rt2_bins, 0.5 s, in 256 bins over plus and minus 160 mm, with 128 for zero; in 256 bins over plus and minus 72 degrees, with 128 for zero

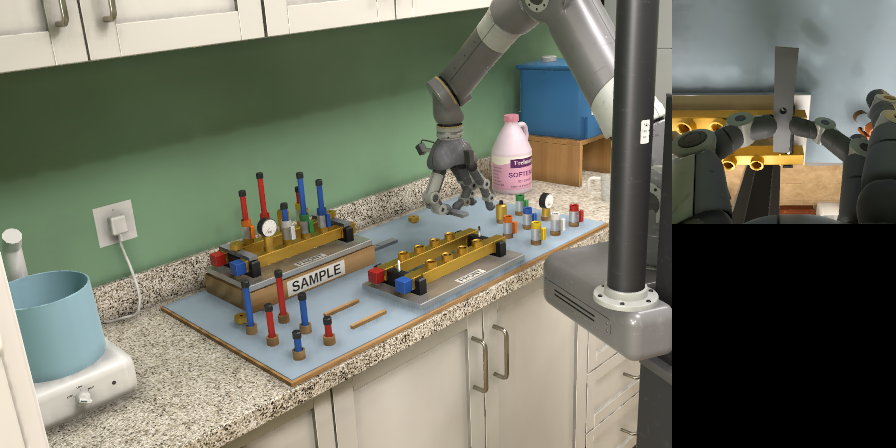R 579 149 991, 1 1 -100, 37 -93 0, 12, tips 0 -20 158, 30 100 175, 0 16 160, -30 98 175. Camera -887 789 1502, 92 -23 -31, -27 -96 -9

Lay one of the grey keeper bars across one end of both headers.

0 70 98 125 128 128 133 255 128 128 128 128 128 128 128 128 128 128 126 129
